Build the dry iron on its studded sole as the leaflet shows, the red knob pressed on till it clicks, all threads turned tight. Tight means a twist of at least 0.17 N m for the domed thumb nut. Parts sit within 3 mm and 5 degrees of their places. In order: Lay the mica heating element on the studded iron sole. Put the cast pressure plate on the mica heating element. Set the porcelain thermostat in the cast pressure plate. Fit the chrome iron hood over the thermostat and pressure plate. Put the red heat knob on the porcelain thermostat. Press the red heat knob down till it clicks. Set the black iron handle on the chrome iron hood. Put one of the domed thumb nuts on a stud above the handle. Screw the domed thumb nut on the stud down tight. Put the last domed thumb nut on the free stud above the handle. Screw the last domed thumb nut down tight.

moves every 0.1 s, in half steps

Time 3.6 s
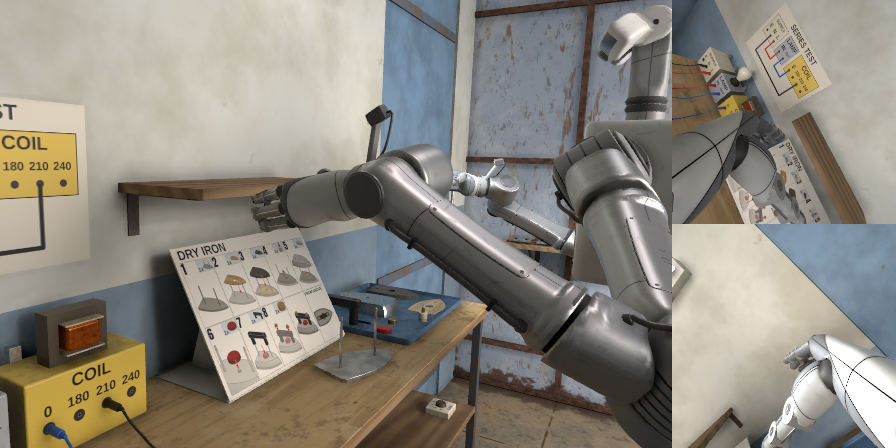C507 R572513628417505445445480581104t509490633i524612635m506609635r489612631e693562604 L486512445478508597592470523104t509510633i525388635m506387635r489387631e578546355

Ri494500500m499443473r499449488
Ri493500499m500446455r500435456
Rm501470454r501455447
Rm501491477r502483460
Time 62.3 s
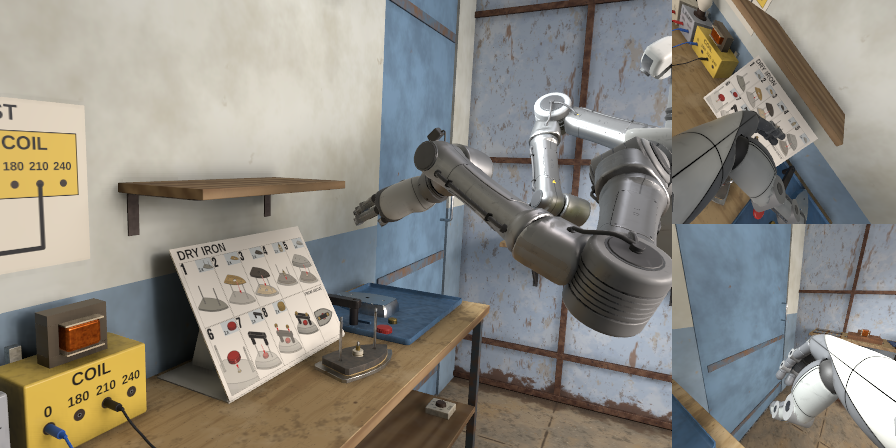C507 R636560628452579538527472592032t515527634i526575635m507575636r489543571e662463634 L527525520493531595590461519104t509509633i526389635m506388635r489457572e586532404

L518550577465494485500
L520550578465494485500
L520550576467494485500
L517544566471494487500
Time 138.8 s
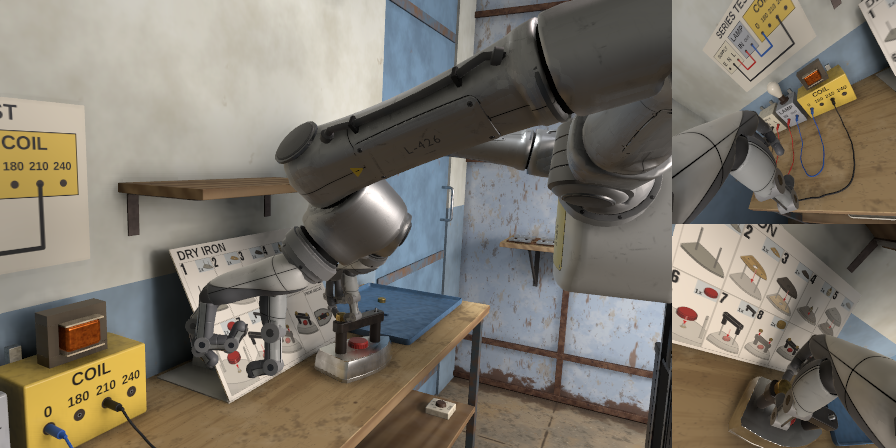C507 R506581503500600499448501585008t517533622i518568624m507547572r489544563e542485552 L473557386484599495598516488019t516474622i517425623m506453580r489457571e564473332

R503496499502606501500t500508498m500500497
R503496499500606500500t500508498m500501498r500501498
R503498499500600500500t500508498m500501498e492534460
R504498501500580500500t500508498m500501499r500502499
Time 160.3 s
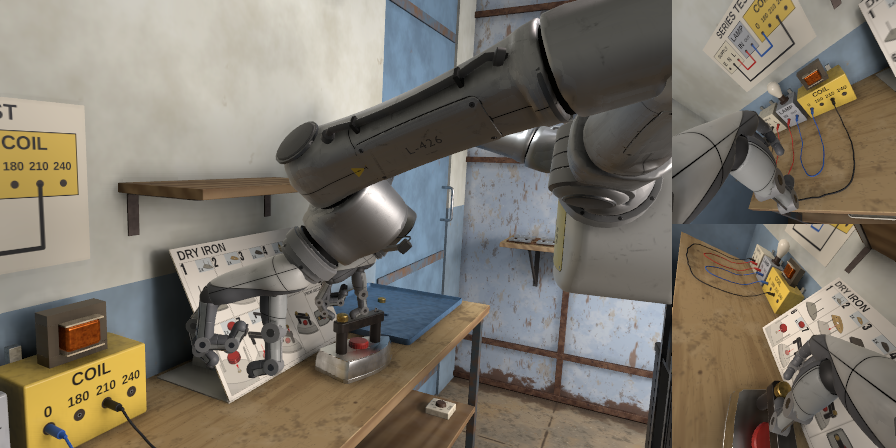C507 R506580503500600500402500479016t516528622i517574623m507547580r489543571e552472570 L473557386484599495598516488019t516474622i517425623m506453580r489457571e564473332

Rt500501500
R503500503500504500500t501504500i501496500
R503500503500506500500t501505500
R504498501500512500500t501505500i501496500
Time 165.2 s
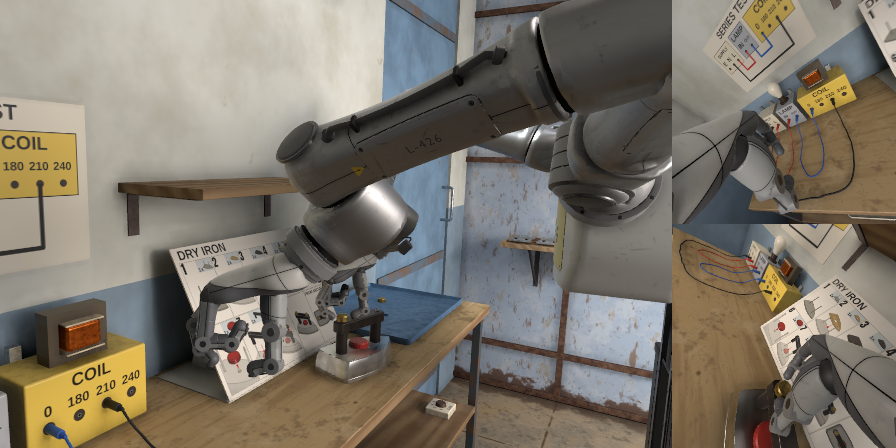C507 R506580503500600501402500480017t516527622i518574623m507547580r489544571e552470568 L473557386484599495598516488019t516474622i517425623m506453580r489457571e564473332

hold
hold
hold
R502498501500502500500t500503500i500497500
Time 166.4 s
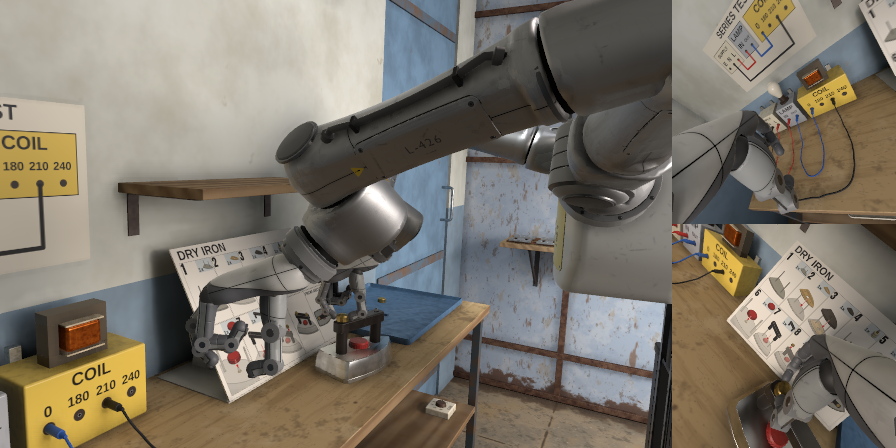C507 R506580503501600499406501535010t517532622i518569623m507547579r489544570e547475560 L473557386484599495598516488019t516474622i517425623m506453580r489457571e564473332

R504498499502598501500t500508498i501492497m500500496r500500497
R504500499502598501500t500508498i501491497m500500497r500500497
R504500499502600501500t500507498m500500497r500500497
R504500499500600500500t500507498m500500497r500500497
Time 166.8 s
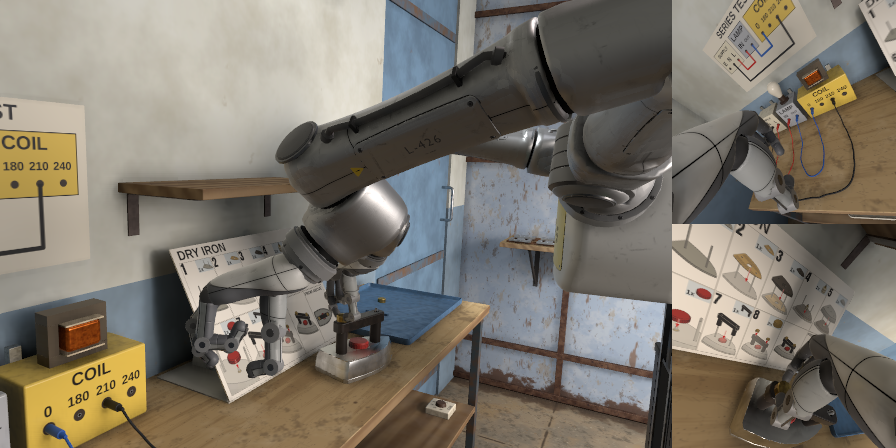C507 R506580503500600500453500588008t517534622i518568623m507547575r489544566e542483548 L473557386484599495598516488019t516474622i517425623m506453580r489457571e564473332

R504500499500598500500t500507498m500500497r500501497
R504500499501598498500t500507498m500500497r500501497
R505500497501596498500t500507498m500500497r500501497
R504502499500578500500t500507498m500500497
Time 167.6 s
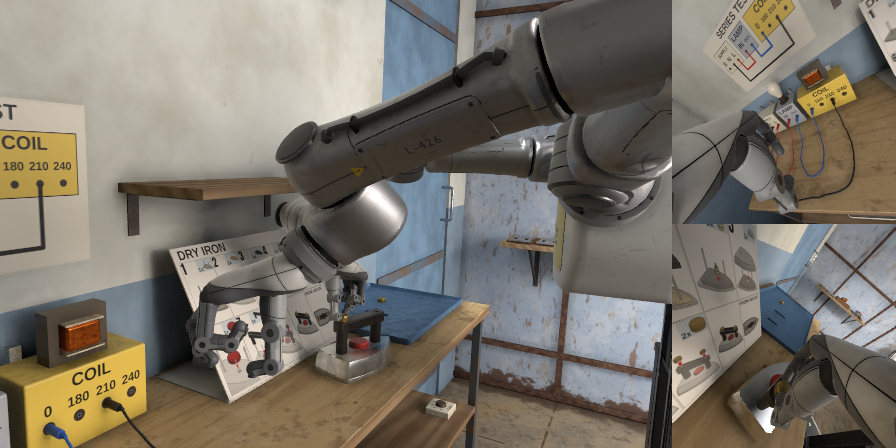C507 R506580503500600501546499589008t517534621i518568624m507548568r489546560e540496541 L473557386484599495598516488019t516474622i517425623m506453580r489457571e564473332

Rt499507498
R504498501500500500500t499507498
Rt499507498
Rt499507498
Rt499507498
R504498501t499507498
Rt499508498
Rt499508498
Rt499508498
Rt499507498
R503500499500492500500t500504499i501496499
R503500497497482501500t500500499i500501500
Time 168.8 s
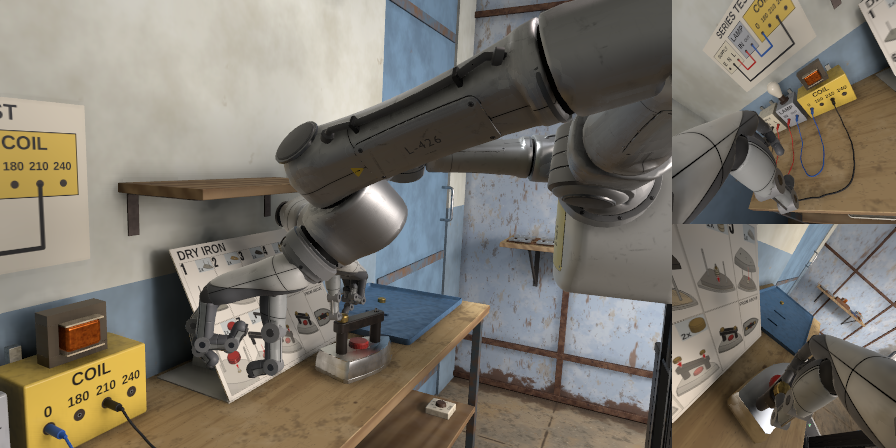C507 R506580503501600501545499589009t517533622i518568623m507548568r489546560e540496541 L473557386484599495598516488019t516474622i517425623m506453580r489457571e564473332

R503498497497464501500t500499500
R505496497500446500500
R504494499500428500500t500498500i500500499
R503494499500414500500t500498500
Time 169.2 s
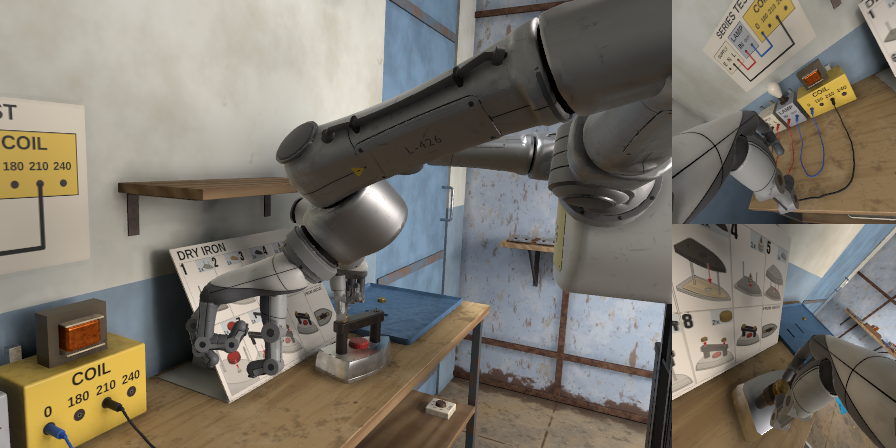C507 R506580502500600500510500600011t517532622i518571624m507548568r489546560e540490542 L473557386484599495598516488019t516474622i517425623m506453580r489457571e564473332

R502496501500408500500t499496500i499503499
R504498501500406500500
R503498503500406500500
R503498503499406502500i500501500m500499504r500498504
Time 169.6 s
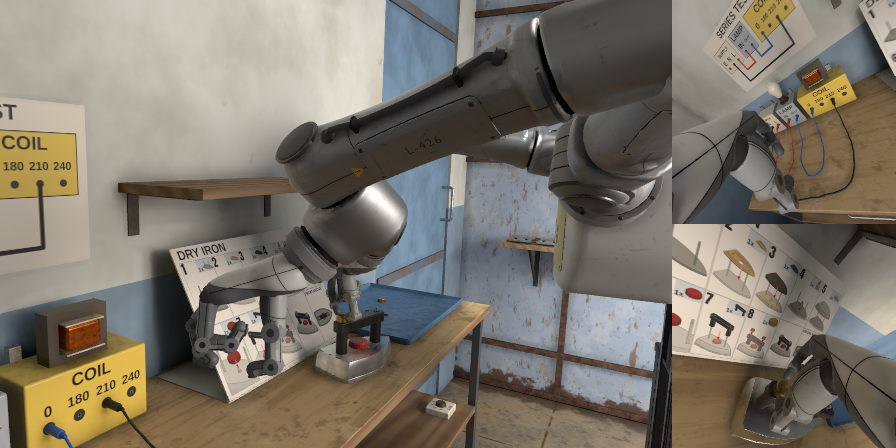C507 R506579502501600501444500583016t516528622i517573623m507548568r489546560e542480548 L473557385484599495598516488019t516474622i517425623m506453580r489457571e564473332

R503498503497406501500m500498508r500497507
R503498503498406499500m500498508r500498508
R503496503500406500500m500500507r500499506
R501496503500406500500r500500504
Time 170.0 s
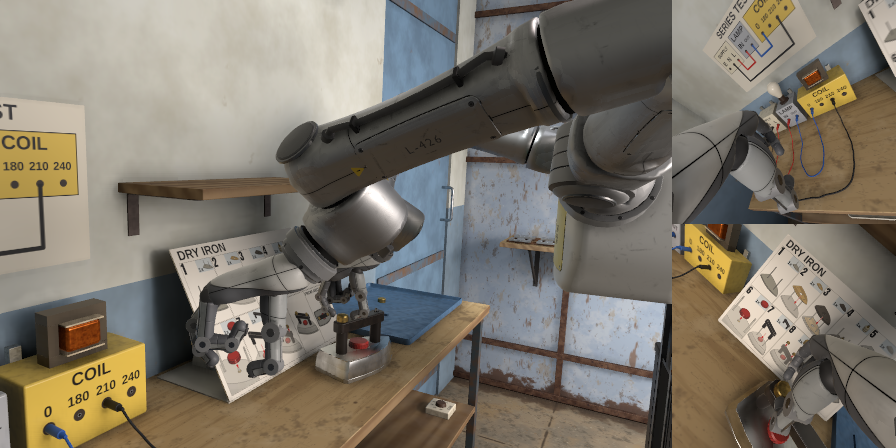C507 R506579503500600501404500527016t516528622i518574623m507546577r489543569e547473560 L473557386484599495598516488019t516474622i517425623m506453580r489457571e564473332

R501498503498406499500t500499500m500501503e531474556
R501498503496406499500
R499500502496418501500r500500501
R497504503497436501500e506470489
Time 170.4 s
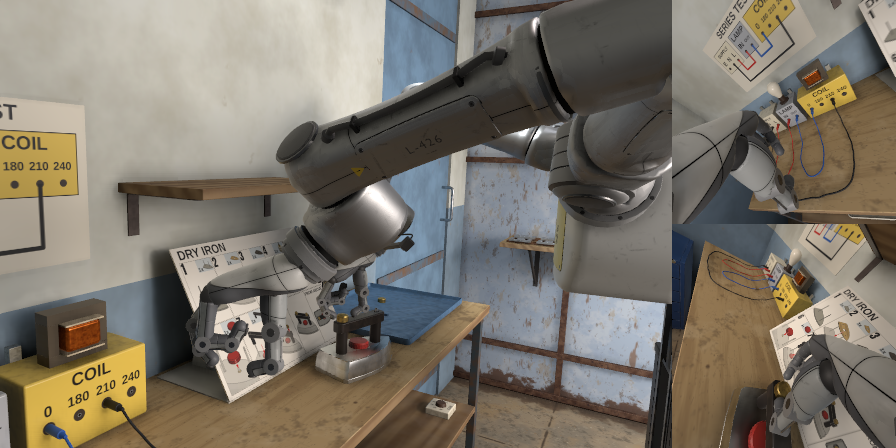C507 R506580503500600501408500462017t516527622i518574623m507547580r489543571e553467569 L473557386484599495598516488019t516474622i517425623m506453580r489457571e564473332

R499506502498462499500
R500502500498484499500
hold
hold
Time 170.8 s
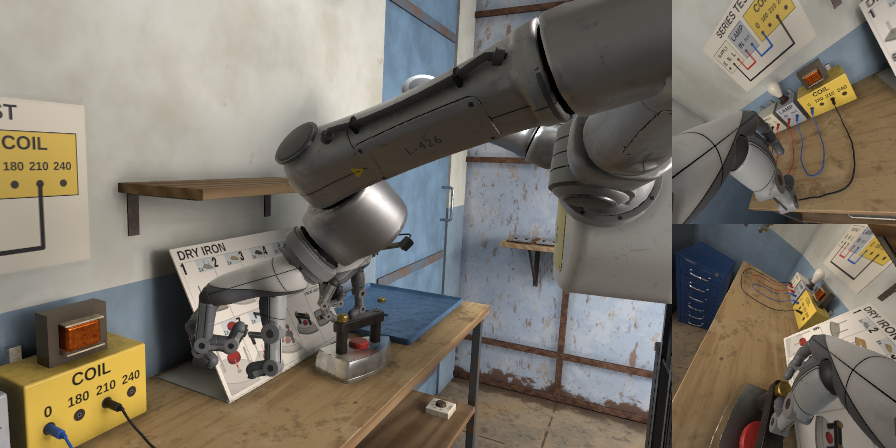C507 R506581502500600500416500446017t516527622i518574623m507547580r489543571e553464566 L473558385484599495598516488019t516474622i517425623m506453580r489457571e564473332

hold
hold
R502498501500528500500t500502500i500499500e498526518
R504498501500558500500t500504500i500496500
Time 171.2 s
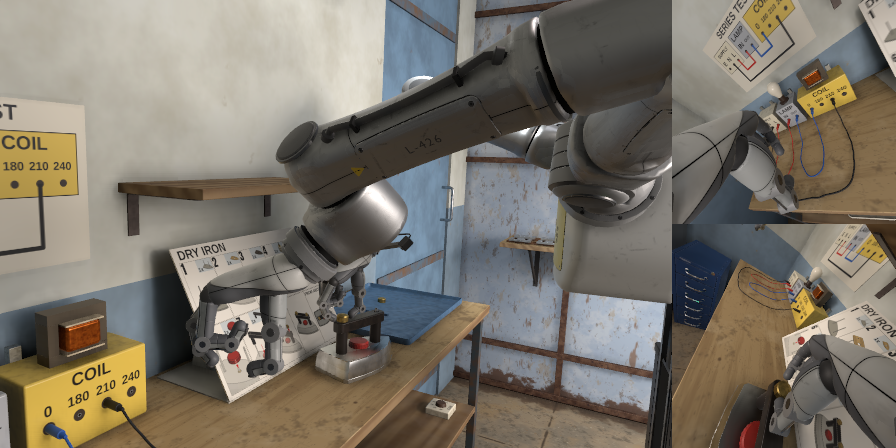C507 R506580503500600500412500452017t516527622i518574623m507547580r489543571e553466568 L473557385484599495598516488019t516474622i517425623m506453580r489457571e564473332

R505500504500580500500i500496501e487552508
R506500502500594500500t501504500i501496500
R505498497501600503500t501504500i501495500
R503498497502602501500t501504501i500500499e465532432
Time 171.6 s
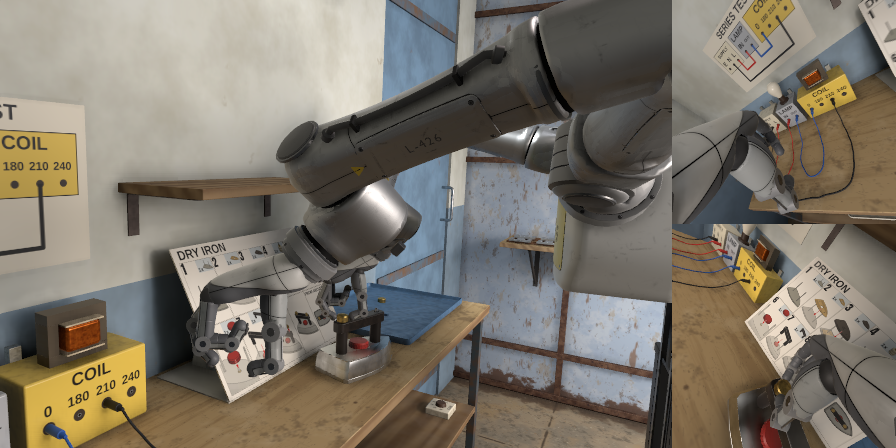C507 R506581503501600499401501514010t517532622i518570624m507547580r489543571e549475566 L473557386484599495598516488019t516474622i517425623m506453580r489457571e564473332

R503498499502600501500t500501500i500498499
R504498499502600501500t500504499i500495498m500500499r500500499
R504500501502602501500t500507497i501491497m500500496r500500497
R503500499503602499500t500508497i501491497
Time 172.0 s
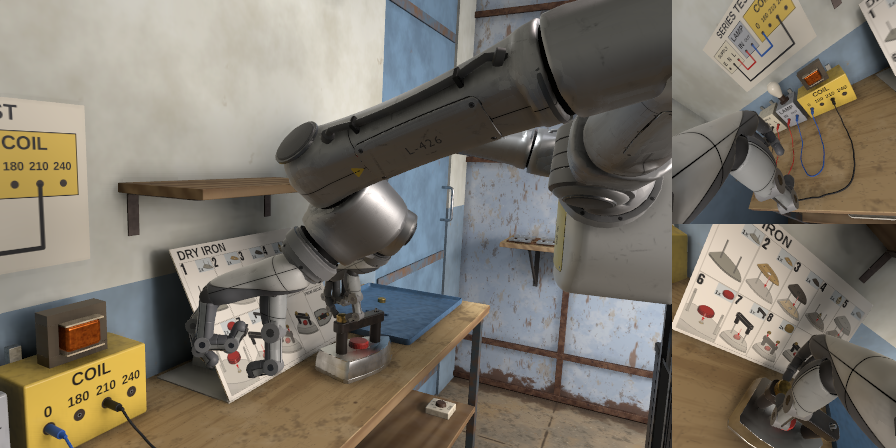C507 R506580503500600499436501577009t517533622i518569623m507547578r489543570e543482553 L473557385484599495598516488019t516474622i517425623m506453580r489457571e564473332

R503500499503602499500t501508497i502491497m500500497r500500497
R504500499502600501500t500508498m500500497r500500497
R504498499502600501500t500508498m500500497r500500497
R504498499500596500500t500508498i501491497m500500497r500500497e492542466
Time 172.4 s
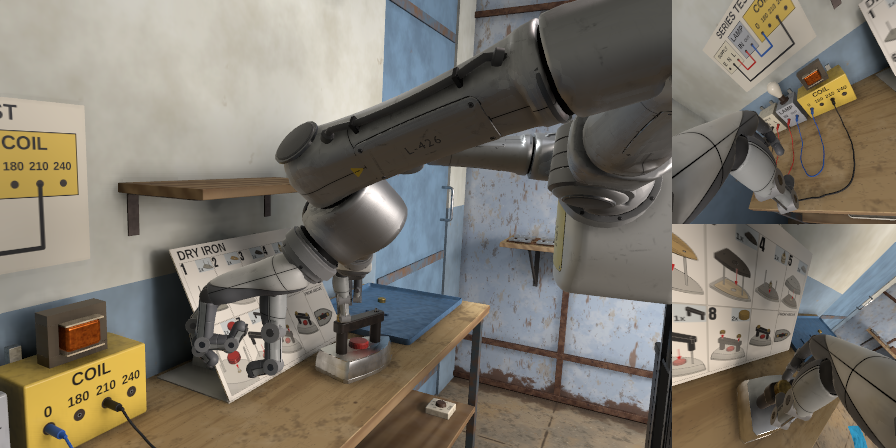C507 R506580503500600500504500600008t517534622i519569623m507547574r489543566e540493544 L473557386484599495598516488019t516474622i517425623m506453580r489457571e564473332

R504500501500578500500t500507498m500500497r500501497e496522473
R504500501500556500500
R504498499500530500500t501508498m500500497r500501497
hold
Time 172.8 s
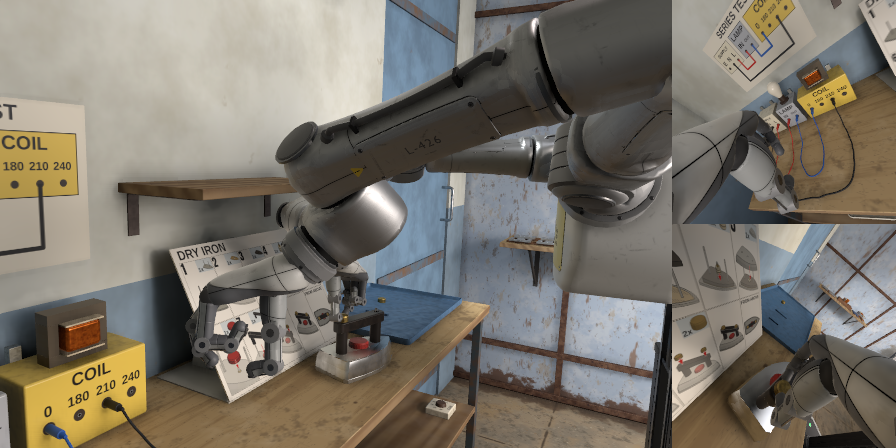C507 R506580503500600500546500589008t517534622i519569624m507547571r489545563e540496541 L473557386484599495598516488019t516474622i517425623m506453580r489457571e564473332

hold
R504498501500500500500t500508498m500501498r500501499
hold
hold
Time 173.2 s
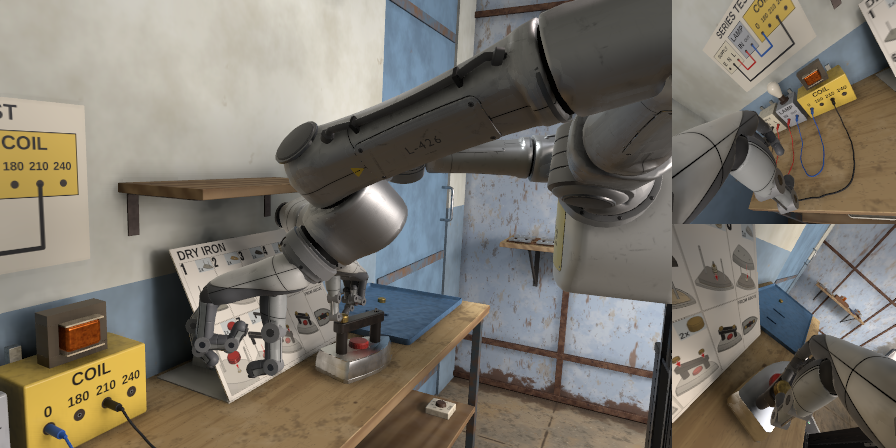C507 R506580503500600500548500588009t517534622i519569623m507548568r489546561e540496541 L473557385484599495598516488019t516474622i517425623m506453580r489457571e564473332

Rt501508498r500501499
Rt501507498i501493497
R504498499500488500500t500503499i500497499
R503500499500474500500t500499500i500501500r500499501
R503496499499458502500
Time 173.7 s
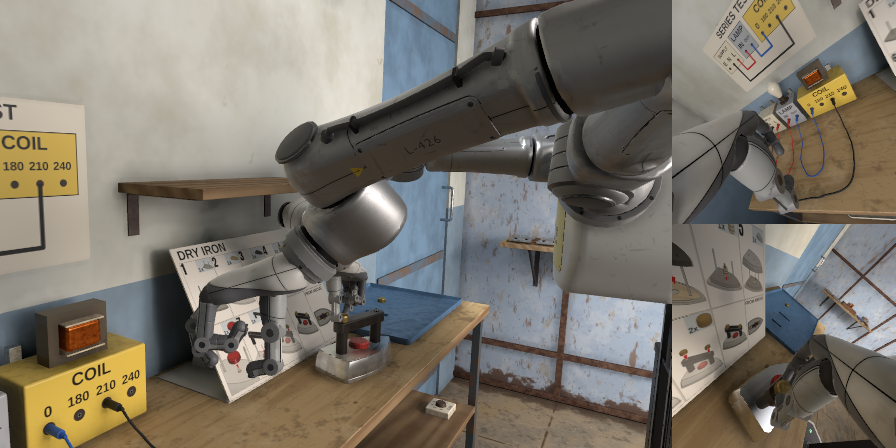C507 R506580502501600500537500593011t517533622i518571624m507548568r489546561e540495541 L473557386484599495598516488019t516474622i517425623m506453580r489457571e564473332

R504492499499440502500t500499500
R504492501500418500500t500499500i500500499
R502496501500398500500t500497500i500501499
R502498501500388500500t500496500i500503500
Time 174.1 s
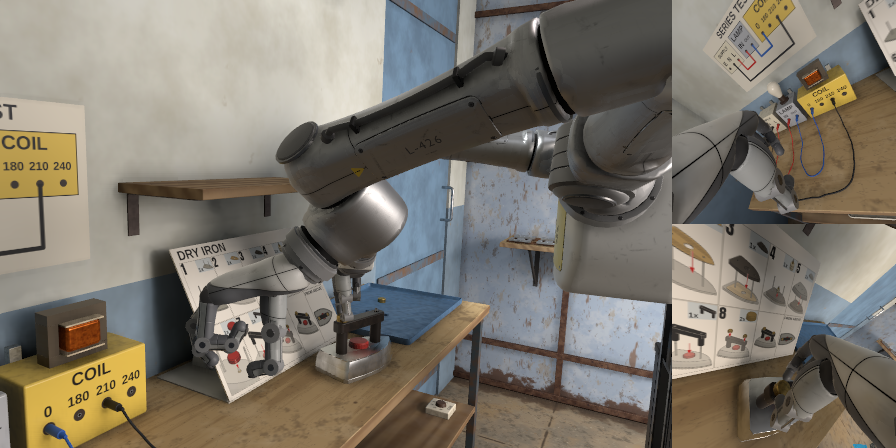C507 R506580502500600500485500599012t517531622i518571623m507548568r489545561e541486544 L473557385484599495598516488019t516474622i517425623m506453580r489457571e564473332

R504498501500386500500
R505496504500388500500m500499502r500500501
R503496503498386499500t500499500i499500500m500499506r500499505
R503496503497386501500i499500500m500498508r500499506
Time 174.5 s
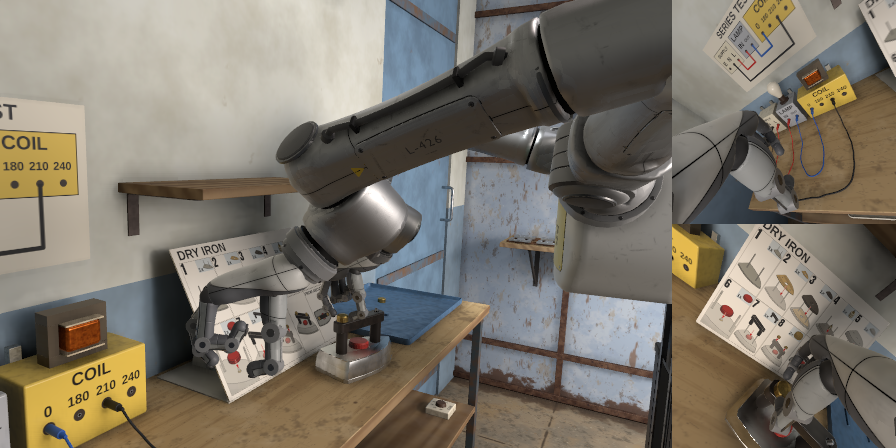C507 R506580502501600500411501545016t516528622i518574624m507547572r489545564e545476555 L473557386484599495598516488019t516474622i517425623m506453580r489457571e564473332

R503498503497388501500m500499508r500499506
R503498503498388499500t500499500m500500506r500499505e536468566
R499498502498388499500m500501504r500499504
R497498501497408501500e519462514
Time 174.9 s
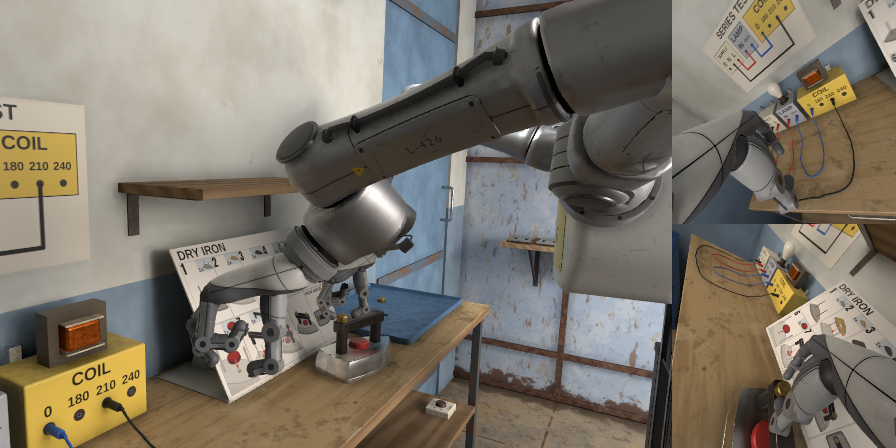C507 R506580502501600501403501475016t516528622i517574624m507547579r489543570e552469568 L473557386484599495598516488019t516474622i517425623m506453580r489457571e564473332

R497502503497436501500
R499504502497466501500
R499502502498488499500
hold
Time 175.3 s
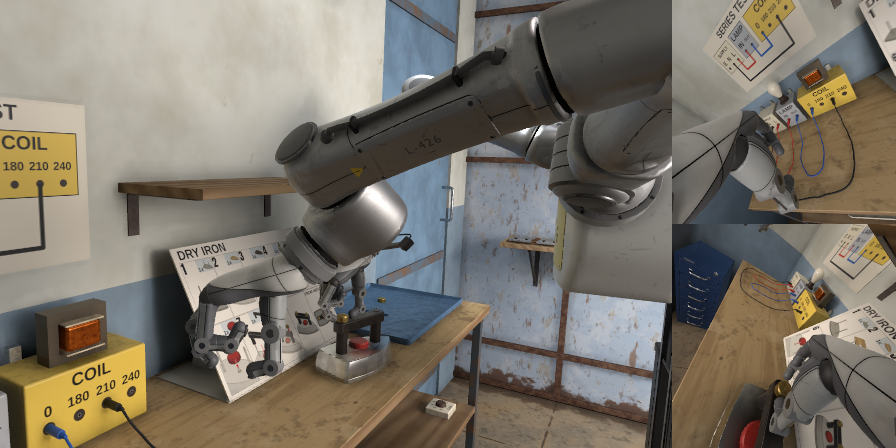C507 R506581503500600501416500446017t516527622i517574624m507547580r489543571e553464566 L473558385484599495598516488019t516474622i517425623m506453580r489457571e564473332

hold
Ri500499500
R504498501498504499500t501504500i501496500
R504498501498508499500i501495500
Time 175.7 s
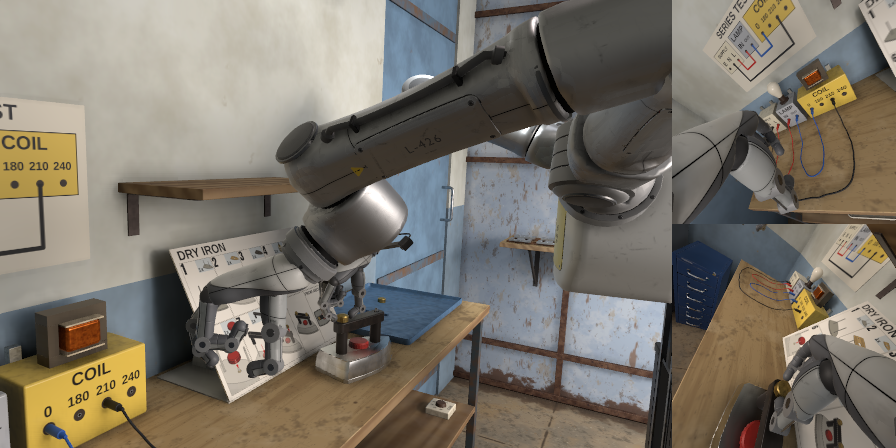C507 R506580503500600500415500447016t516528622i518573624m507547580r489543571e553464566 L473557386484599495598516488019t516474622i517425623m506453580r489457571e564473332

R504498501500514500500t501504500i501495500
R504500501500534500500t501504500i500495500
R504500501499556502500i499500500e493542515
R504498501501576503500t500502500i500498499
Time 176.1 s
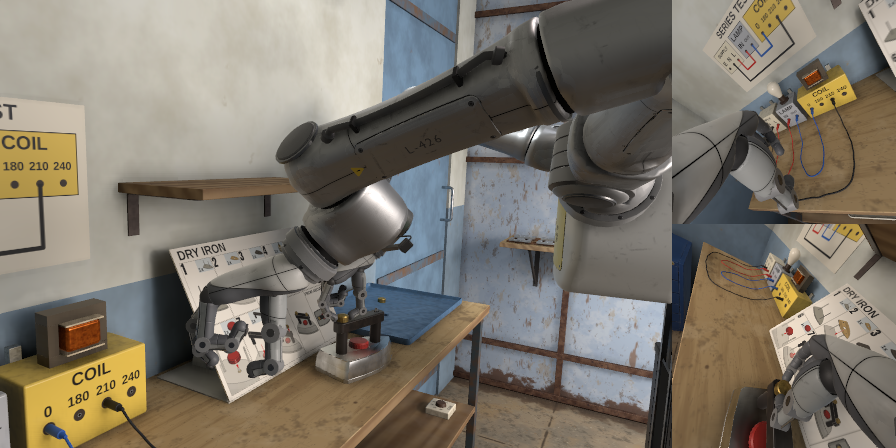C507 R506581503500600499403500475010t517532622i518570624m507547580r489543571e553469570 L473557386484599495598516488019t516474622i517425623m506453580r489457571e564473332

R504498499502590501500t500504499i501493497m500500498r500501498
R505498497502598501500t500507498i502490496m500500496r500500497
R505500497502598501500t500507498r500500497e465532432
R504498499502598501500t500508498i501490496m500500497r500500497
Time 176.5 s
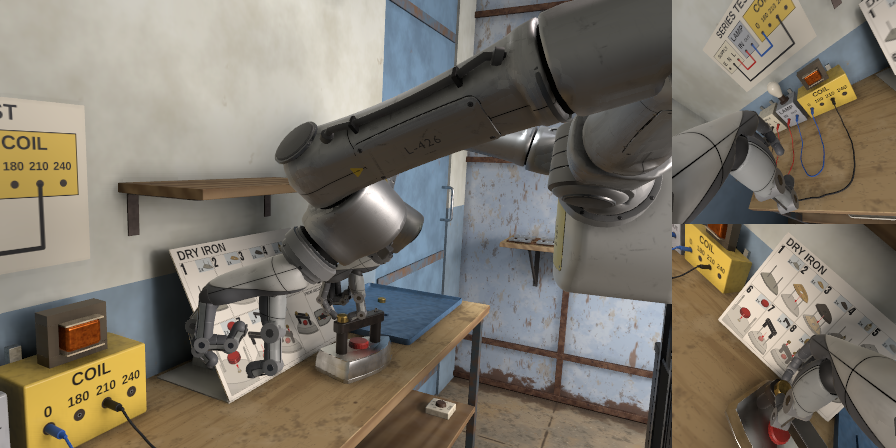C507 R506580503500600499410501544009t517533622i518569624m507547576r489543568e547477561 L473557385484599495598516488019t516474622i517425623m506453580r489457571e564473332

R504498499502598501500t500508498i501490496m500500497r500500497
R504500499502598501500t500508498m500500497r500500497
R503500497502598501500t500508498m500500497r500501497
R503498497500598500500t500507498m500500497r500501497
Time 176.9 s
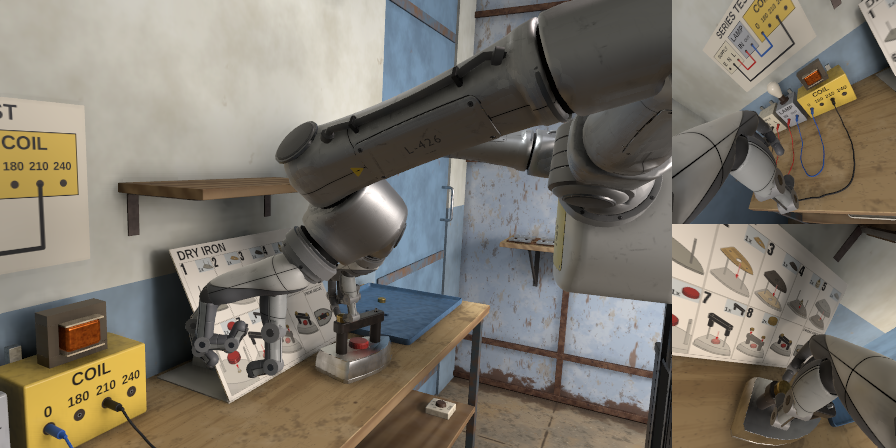C507 R506580503500600500461500592008t517533622i518569624m507547572r489544564e542485549 L473557386484599495598516488019t516474622i517425623m506453580r489457571e564473332

R503498497500598500500t500507498m500500497r500501497
R503500499500598500500t500507498m500500497r500501497
R504500499501596498500t500507498m500501498
R504500499501578498500t500507498m500501498r500501499e496522472
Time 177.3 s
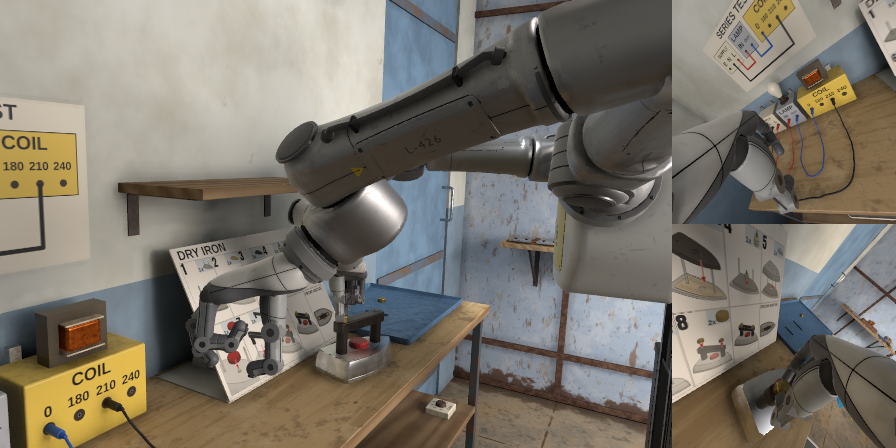C507 R506580503501600500529500596009t517533622i518569624m507548569r489545561e540495543 L473557386484599495598516488019t516474622i517425623m506453580r489457571e564473332

R503498499500556500500t500507498r500501499
R503498499501530503500t500507498
R504498499500510500500t500507498
Rt500507498
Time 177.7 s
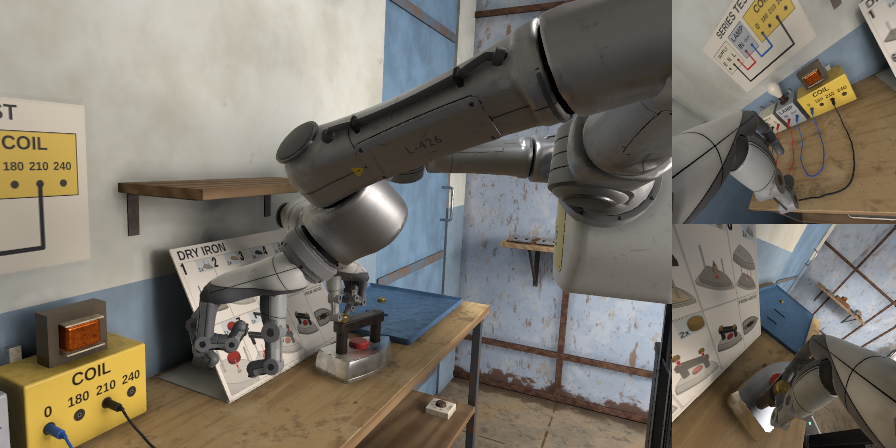C507 R506580503500600500547500588009t517533622i518568624m507548568r489546560e540496541 L473557386484599495598516488019t516474622i517425623m506453580r489457571e564473332

Rt500507498i502490496
R503500499500496500500t499505499i501492497
R503498499499488502500t500502499i501497499
R503498499499474502500t500499500i499500500
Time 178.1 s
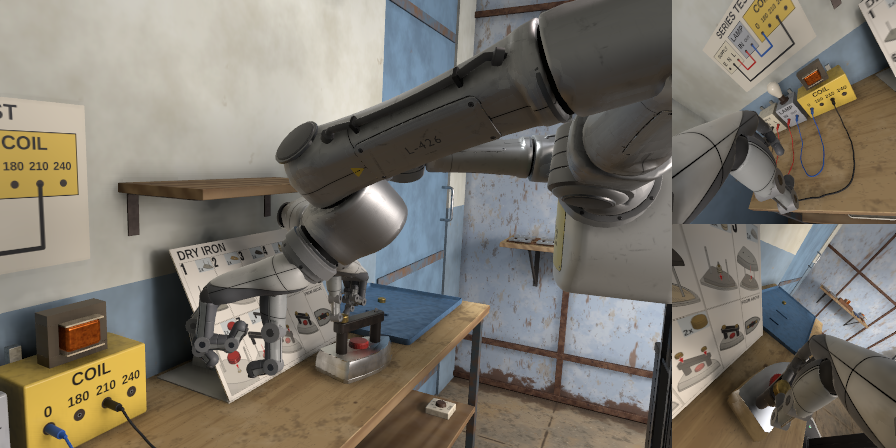C507 R506580503500600500542500591010t517533622i518570624m507548568r489546560e540496541 L473557386484599495598516488019t516474622i517425623m506453580r489457571e564473332

R503494499500456500500i500501500
R503492499500436500500t500499500
R502494501500414500500t500499500i500500499
R502494501500396500500t500497500i500502499
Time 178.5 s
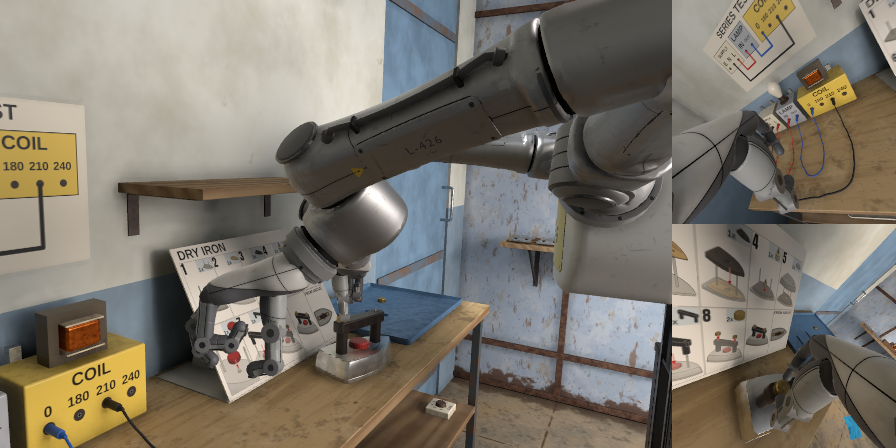C507 R506580502500600500491500600012t517531622i518571624m507548568r489546560e540489543 L473557385484599495598516488019t516474622i517425623m506453580r489457571e564473332

R504496501500388500500
R503498503499386502500i500502500
R503498503499386502500t500498500m500499503r500499503
R503496503500386500500m500499506r500498506e526454563
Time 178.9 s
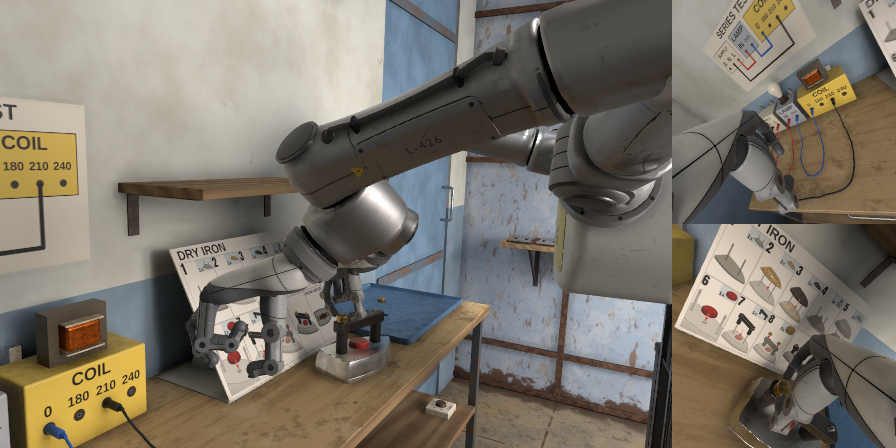C507 R506580502500600500420500560016t516529622i518574624m507547570r489546562e544478552 L473557386484599495598516488019t516474622i517425623m506453580r489457571e564473332

R503496503500386500500m500500506r500497507
R503498503498386499500t500499501m500500507r500498507
R501498503498386499500m500500506r500499505e536468566
R501498504498390499500m500500505
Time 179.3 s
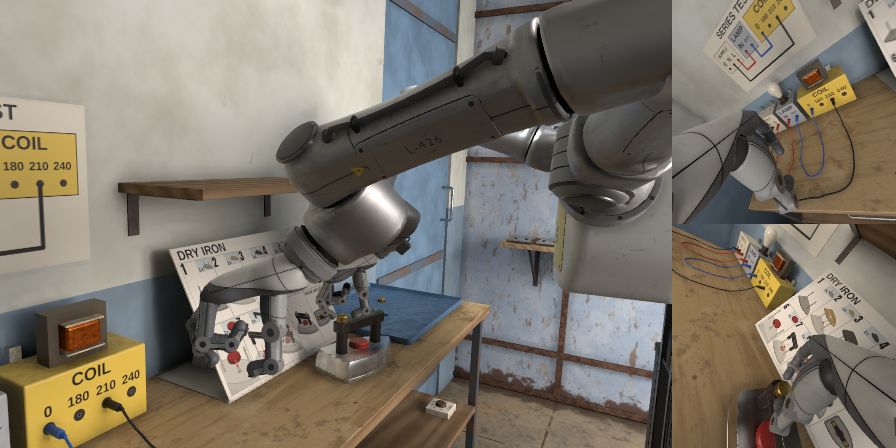C507 R506580503501600502402501480017t516527622i518574624m507547578r489543570e551470566 L473557386484599495598516488019t516474622i517425623m506453580r489457571e564473332

R499500504497414501500r500500502e517462507
R497502501496442501500
R498502499496470499500
hold
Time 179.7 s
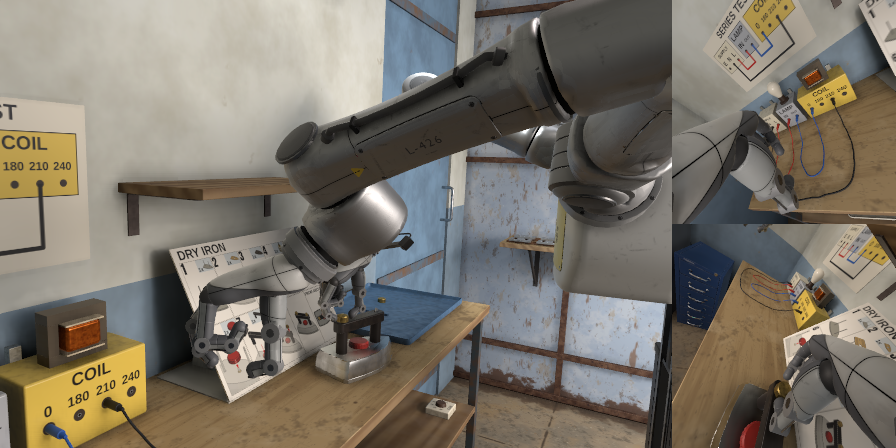C507 R506580502500600500416500446017t516527622i518574624m507547580r489543571e553463565 L473557385484599495598516488019t516474622i517425623m506453580r489457571e564473332

hold
R503500503
hold
hold
R504498501500502500500t501504500i500497500
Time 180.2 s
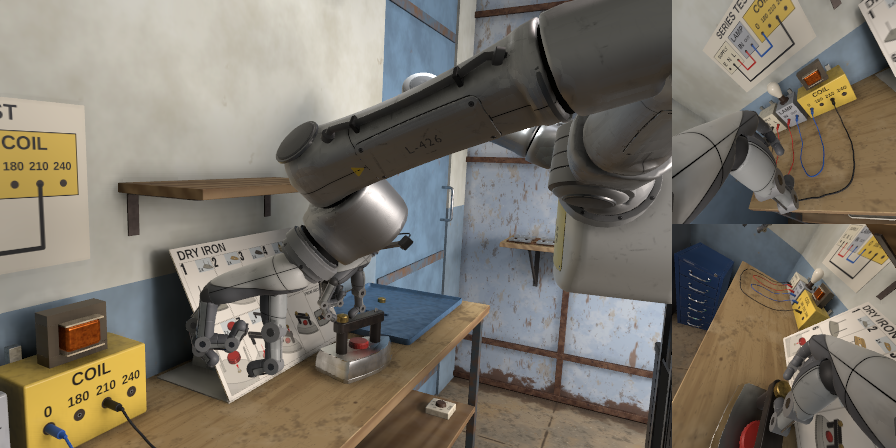C507 R506580503500600500416500446017t516527622i518574624m507547580r489543571e553463565 L473557386484599495598516488019t516474622i517425623m506453580r489457571e564473332

R504498501500504500500t501505500i500495500
R503498503499506502500t501505500
R503498503499514502500t501506500i501495500
R504498501500534500500t500501500i500499500
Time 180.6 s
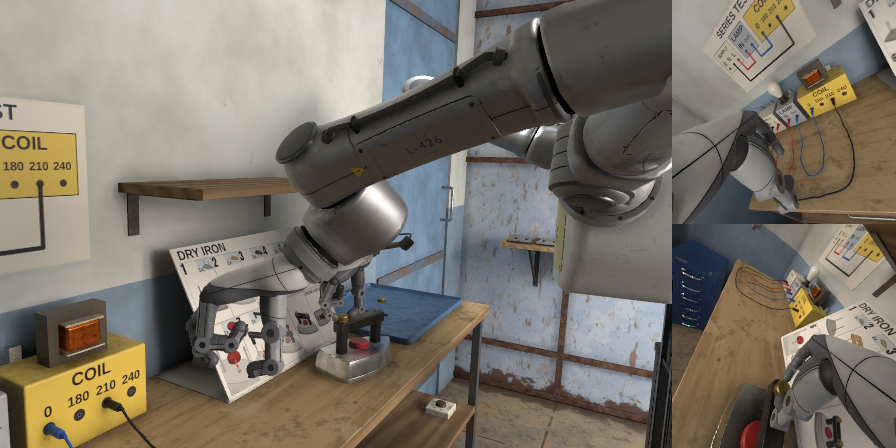C507 R506580503500600500413500451010t517532623i518570624m507547580r489543571e553465567 L473557385484599495598516488019t516474622i517425623m506453580r489457571e564473332

R504500499500556500500t500504498i500496498m500500499r500501499
R504500499502576501500t500507497i501492496m500500496r500500497e481542488
R504500501502590501500t501509497i502491496r500500497
R504498499502598501500t500508498m500500497r500500497
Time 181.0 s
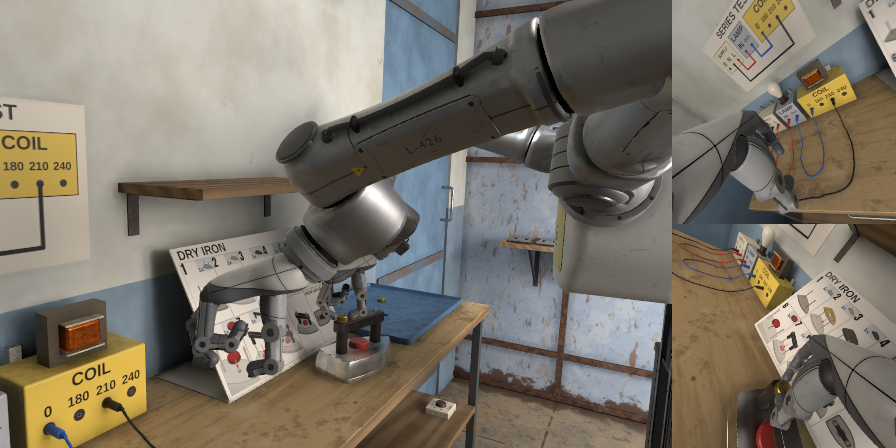C507 R506580503500600500400500500009t517533622i518569623m507547576r489543569e550473567 L473557386484599495598516488019t516474622i517425623m506453580r489457571e564473332

R504498499500600500500t500508498i501491497m500500497r500500497
R504500499502598501500t500508498m500500497r500500497
R504500499502598501500t500507498m500500497r500500497e470534428
R504500499502598501500t500507498m500500497r500501497
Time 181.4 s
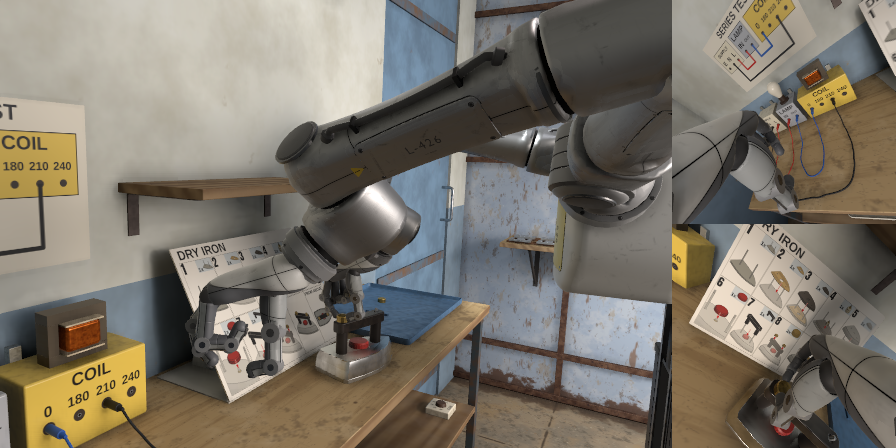C507 R506580503500600499425500566008t517534622i518569623m507547573r489543565e544480554 L473557385484599495598516488019t516474622i517425623m506453580r489457571e564473332

R504500499502598501500
R504500499500598500500t500507498m500500497r500501497
R504500499500598500500
R504500499501596498500t500507498m500501497r500501498
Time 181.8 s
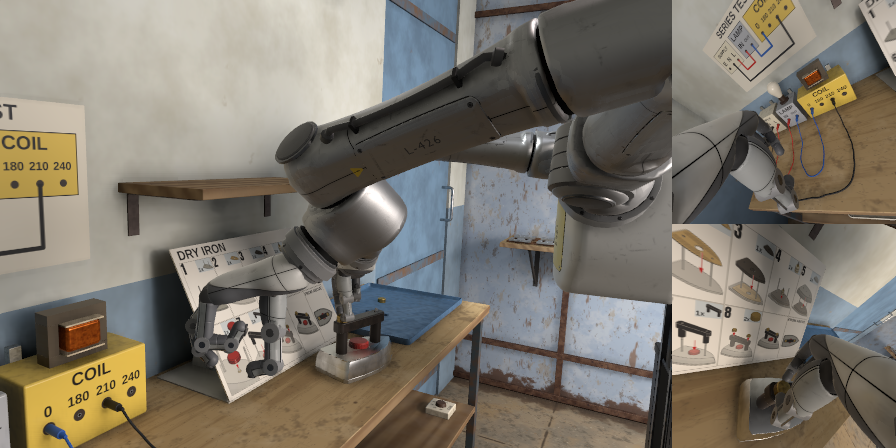C507 R506580503500600500487500599008t517534622i518569623m507548569r489545562e541489545 L473557386484599495598516488019t516474622i517425623m506453580r489457571e564473332

R504500499501594498500
R503502499500578500500e496528473
R502502501499556502500t500507498i501493497r500501499
R502500501499528502500
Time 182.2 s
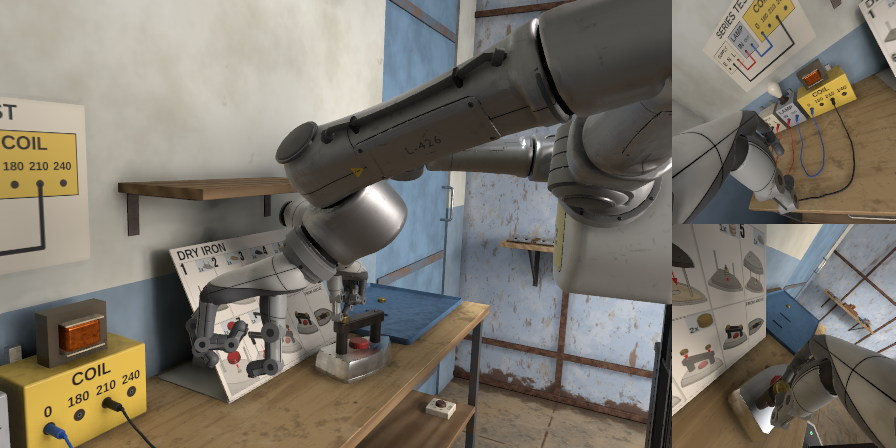C507 R506580503500600500542500591008t517534622i518568623m507549568r489546561e540495541 L473557386484599495598516488019t516474622i517425623m506453580r489457571e564473332

R502502501500510500500
hold
hold
R502498501500500500500
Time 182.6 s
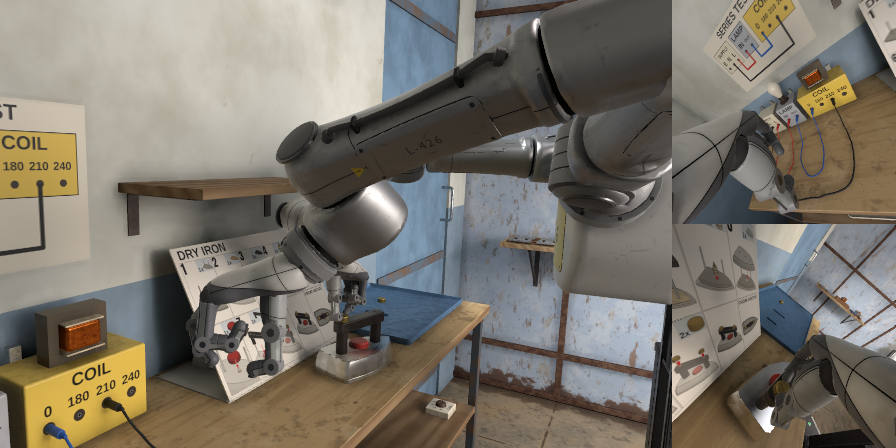C507 R506580503500600501547499588008t517533622i518568623m507549568r489546560e540496541 L473557386484599495598516488019t516474622i517425623m506453580r489457571e564473332

hold
hold
hold
R504498501
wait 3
